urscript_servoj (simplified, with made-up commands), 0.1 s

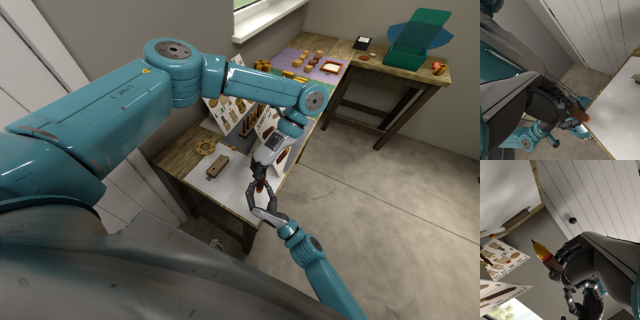R joints 4 12 -47 88 142 -28 128, 378 88 170, 86 46 22, -47 88 -2, 17, tips 15 29 124, 24 62 125, 6 62 126. L joints 92 12 -104 78 119 -103 -134, 382 90 245, -1 0 -100, 94 -34 -1, 12, tips 19 -31 124, 24 -58 125, 6 -59 124. Torso joints 419. Base. Head 25 53. Camera 103 31 667, 54 25 -80, 42 -91 0
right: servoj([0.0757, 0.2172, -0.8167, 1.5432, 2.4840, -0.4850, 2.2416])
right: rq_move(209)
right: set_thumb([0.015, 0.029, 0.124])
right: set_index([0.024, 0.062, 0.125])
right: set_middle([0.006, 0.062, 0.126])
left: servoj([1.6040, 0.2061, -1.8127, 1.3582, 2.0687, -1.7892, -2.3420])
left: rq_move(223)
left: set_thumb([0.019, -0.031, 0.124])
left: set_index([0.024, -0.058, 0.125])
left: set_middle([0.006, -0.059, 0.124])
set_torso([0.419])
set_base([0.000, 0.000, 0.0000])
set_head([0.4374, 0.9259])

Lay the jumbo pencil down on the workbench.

right: servoj([0.0776, 0.2183, -0.8183, 1.5419, 2.4837, -0.4861, 2.2435])
right: rq_move(248)
right: set_thumb([0.017, 0.049, 0.117])
right: set_index([0.022, 0.051, 0.122])
right: set_middle([0.006, 0.053, 0.121])
left: servoj([1.6006, 0.2192, -1.8039, 1.3566, 2.0838, -1.7758, -2.2999])
left: rq_move(220)
left: set_thumb([0.019, -0.030, 0.124])
left: set_index([0.024, -0.059, 0.125])
left: set_middle([0.006, -0.060, 0.124])
set_head([0.4356, 0.9255])
